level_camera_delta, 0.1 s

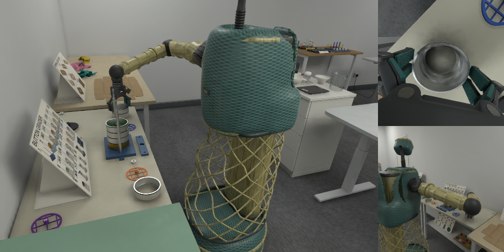R -411 646 1505, 1 100 0, -58 0 -81, 112. Base. Camera 698, 2 45 89, 100 -4 0

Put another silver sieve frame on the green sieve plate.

R500500501500500500460 B500500500
